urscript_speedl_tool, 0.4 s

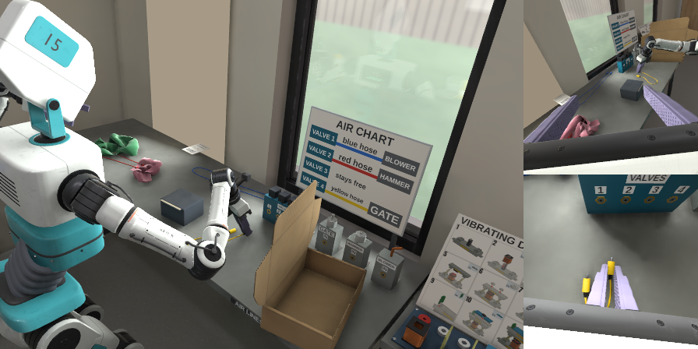R 10 842 1163, 34 91 23, 59 -2 -81, 13. L -630 537 1386, 95 31 0, -2 4 -100, 128. Base. Camera 1669, 4 47 88, 100 -8 0

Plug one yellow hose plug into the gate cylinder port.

speedl(in_tool([0.076, 0.060, -0.042, -0.42, 0.02, -0.32]), a=5) # right
rq_move(255) # right
speedl(in_tool([0.000, 0.000, 0.000, 0.00, 0.00, 0.00]), a=5) # left
rq_move(0) # left
set_base([0.000, 0.000, 0.000])
